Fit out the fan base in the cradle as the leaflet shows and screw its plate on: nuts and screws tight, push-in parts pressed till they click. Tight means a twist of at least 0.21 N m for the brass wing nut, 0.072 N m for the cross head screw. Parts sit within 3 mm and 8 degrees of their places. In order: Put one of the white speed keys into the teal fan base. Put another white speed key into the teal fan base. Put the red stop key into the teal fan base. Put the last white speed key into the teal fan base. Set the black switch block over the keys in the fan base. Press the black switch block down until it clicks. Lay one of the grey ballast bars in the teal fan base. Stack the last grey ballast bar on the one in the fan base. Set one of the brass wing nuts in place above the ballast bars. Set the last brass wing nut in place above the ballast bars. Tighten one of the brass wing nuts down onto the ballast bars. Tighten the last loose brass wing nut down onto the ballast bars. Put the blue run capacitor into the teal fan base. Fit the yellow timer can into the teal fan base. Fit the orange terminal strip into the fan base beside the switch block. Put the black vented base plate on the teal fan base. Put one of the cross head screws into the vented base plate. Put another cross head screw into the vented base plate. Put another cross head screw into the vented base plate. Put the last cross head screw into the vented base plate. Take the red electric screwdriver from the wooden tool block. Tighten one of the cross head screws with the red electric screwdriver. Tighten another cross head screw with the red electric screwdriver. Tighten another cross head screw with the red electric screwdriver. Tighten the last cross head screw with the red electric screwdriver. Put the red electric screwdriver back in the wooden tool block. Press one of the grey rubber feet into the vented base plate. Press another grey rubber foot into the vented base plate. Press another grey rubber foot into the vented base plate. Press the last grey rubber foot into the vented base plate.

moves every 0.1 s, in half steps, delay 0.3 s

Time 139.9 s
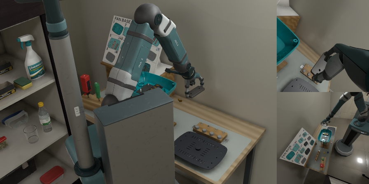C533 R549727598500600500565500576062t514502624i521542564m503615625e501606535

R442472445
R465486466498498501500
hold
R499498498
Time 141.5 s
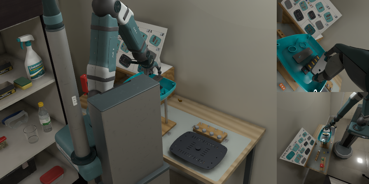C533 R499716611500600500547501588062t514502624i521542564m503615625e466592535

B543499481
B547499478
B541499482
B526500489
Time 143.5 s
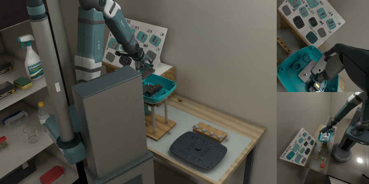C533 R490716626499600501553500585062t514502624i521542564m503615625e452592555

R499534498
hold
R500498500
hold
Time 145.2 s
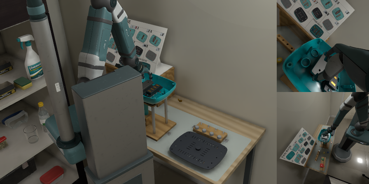C533 R488732626495600503557501582062t514502624i521542564m503615625e460598568

hold
hold
hold
R502504499
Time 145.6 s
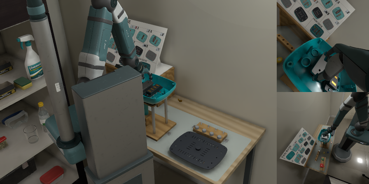C533 R488732626495600503557501582062t514502624i521542564m503615625e460599569

R502508499
R500510500
R499510498
R499508498
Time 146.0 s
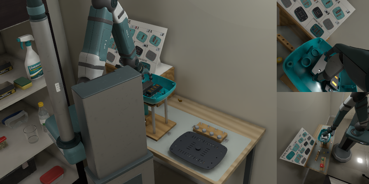C533 R488733626495600503557501582062t514502624i521542564m503615625e460599569

R502506499
hold
hold
hold
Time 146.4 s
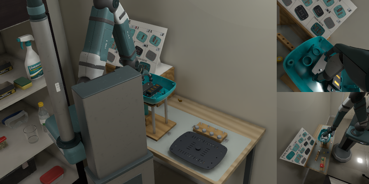C533 R488735626495600503557501582062t514502624i521542564m503615625e462600571

Rt496491499m500513495
Rt496488499m500516493
Rt496487498m500516493
R500502500t499496499m500511495
Rt500504501m501502499
Rt501507501m501498501
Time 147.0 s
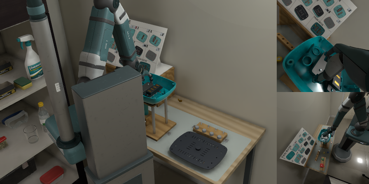C533 R488735626495600503557501582072t511496624i521542564m503624622e462601572

Rt501506501
hold
Rt500502500
hold
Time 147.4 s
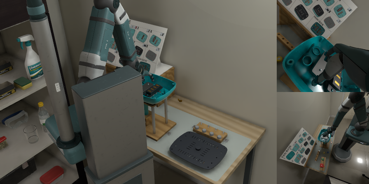C533 R488736626495600503557501582078t510494624i521542564m504632618e462601572

hold
R500494500
R502484499
R502468499
R500454500
R499448498
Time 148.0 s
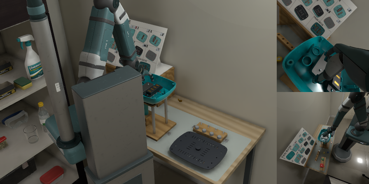C533 R488734626495600503557501582073t511498624i521542564m504631619e461600571

R500452500
R500470500
hold
hold
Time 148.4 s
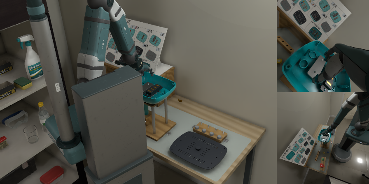C533 R488725626495600503557501582073t511498624i521542564m504631619e457596564

R501500502
hold
Rt501499500i500495512m500492503
Rt502496500i500500540m500457506
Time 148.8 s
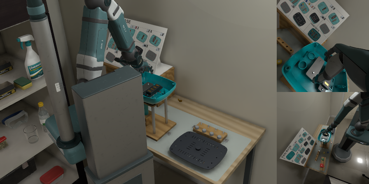C533 R488723626495600503557501582073t511498624i521542564m504631619e455594560

Rt503492500i498530559m501424484
Rt504491499i497562548m502428460
Ri495563521m502457451
Rt502497499
Ri498515496
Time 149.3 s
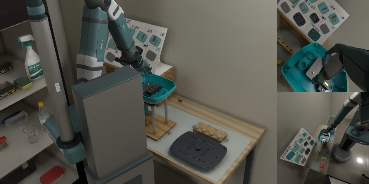C533 R488723626495600503557501582055t512494624i521541604m504587624e455594560

Rm500499496
hold
hold
hold
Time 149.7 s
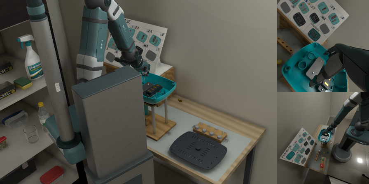C533 R488723626495600503557501582071t515488623i516603624m506544576e455594560

R502476499t500508502i500492502
R507454502499498498500t500516501i499482498
R522456502497494493500t500516498i500483497
R534474506494492491500t500512495i500486490
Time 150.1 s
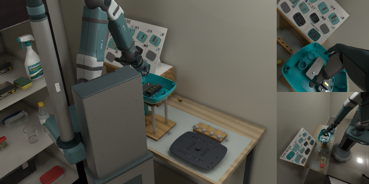C533 R488722626495600502557501582072t515488623i516605624m506544574e455594560

R528488506495494493500t500510488i501488484
Rt501511485i501489487
Rt501512487i501490492
Rt501513493i501491499
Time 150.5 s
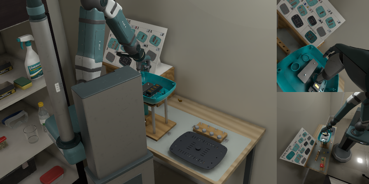C533 R493715627499600500554500584042t516506621i516584618m506544574e453592555

Ri500495500
Rt500504499i500496500
R500500500i500498500
B501500499
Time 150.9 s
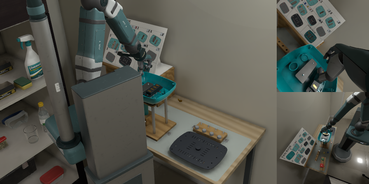C533 R494714627500600500553500585021t517521607i517570608m506544574e453592555

Rt500502500 B506500492
Rt500501500i500498499 B515500477
Rt500503499i501495498m500500498 B525499459
R499502503t500501500i500499500m501500500 B534498443
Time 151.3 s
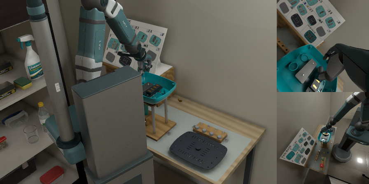C533 R494714627500600500553500585017t517524606i517568608m506544574e453592555

R503502501i500501500m500500501 B541497433
Ri499503501 B545497427
B546496426
B545496428
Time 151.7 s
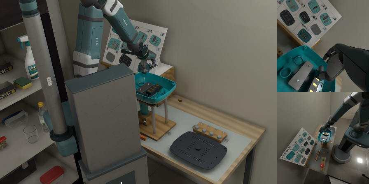C533 R500715630500600500563500578013t517526606i518565607m507543573e451592563

B541497435
B535497447
B526498461
R499498498 B516499478
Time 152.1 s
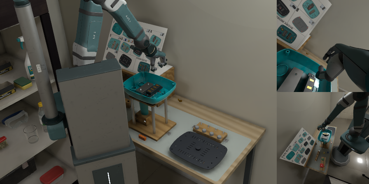C533 R513715634500600500578500563015t517526606i517568608m506544575e451592578

R499498498
R499498498
hold
hold
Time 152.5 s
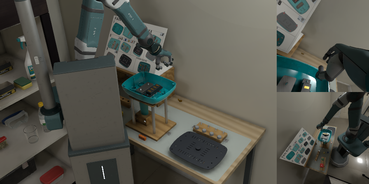C533 R519715635500600500584500554015t517526606i517568608m506544575e452592587

R508500510492492501500
R515500518484482502500
R516504519480474504500
R514510518479472502500
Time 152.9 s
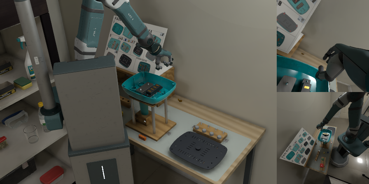C533 R519715636500600499583501555015t517526606i517568608m506544575e452592587

R513514516479470502500
R510516515479470502500
R508518516480470504500
R508518514480470504500
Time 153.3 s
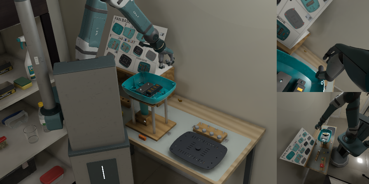C533 R522716639500599485571511569015t517526606i517568608m506544575e456594591

R507518512482468503500
R507518512482468503500
R507520512482468503500
R507520512484468502500
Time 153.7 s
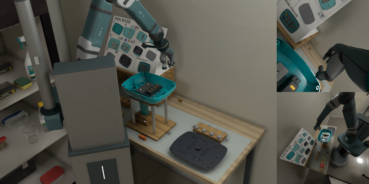C533 R525719641503595470554524581015t517526606i517568608m506544575e461597596

R504520511484468504500
R504520509484468504500
R504522509484466504500
R504522509485466506500
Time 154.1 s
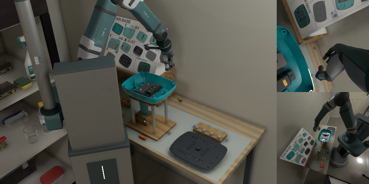C533 R526724643509591460532536588015t517526606i517568608m506544575e466601600

R502524510485466506500
R501524508485466506500
R503524507488466507500
R502524506488468507500
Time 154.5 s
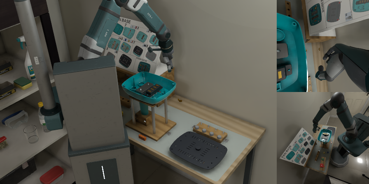C533 R527728645517586452509547588015t517526606i517568608m506544575e471605605

R500526506488466507500
R500526504488466509500
R500526504488466509500
R500526504490466508500
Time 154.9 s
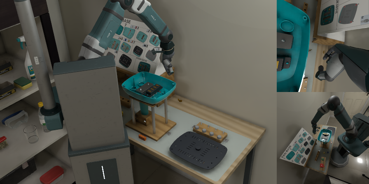C533 R528733646525583449485555582015t517526606i517568608m506544575e475610610

R497528503490466508500
R497528503491466510500
R497530503491466510500
R499530503492466512500
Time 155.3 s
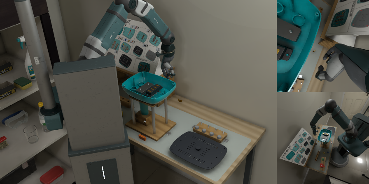C533 R529739647533580450461560570015t517526606i517568608m506544575e478615614

R499530503492466512500
R496530501492466512500
R496530501494466513500
R496530501494466513500
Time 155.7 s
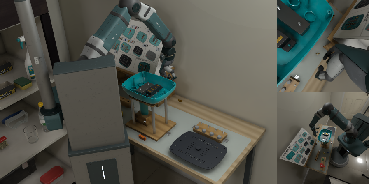C533 R528745648539580454440560554015t517526606i517568608m506544575e481621618

R496530501494466513500
R496530501495468515500
R496530501495468515500
R496532500496468517500
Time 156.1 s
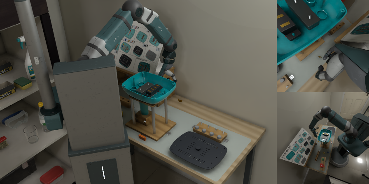C533 R528752649542582461424555534015t517526606i517568608m506544575e484628622

R496532500496468517500
R498532501498468518500
R498534501498468518500
R496534500498468518500
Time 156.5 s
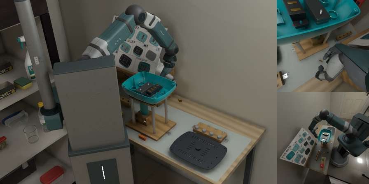C533 R527759649541585468412546512015t517526606i517568608m506544575e487635625

R494534500499468520500
R494534502499470520500
R496536501499470520500
R496538500502470521500
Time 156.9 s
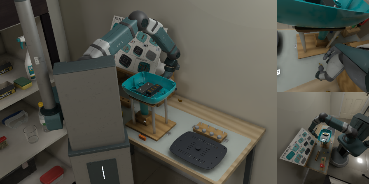C533 R526766649535590476406534489015t517526606i517568608m506544575e490644628

R494542500502470521500
R493546503502470523500
R490554506502470523500
R490554506504474520500
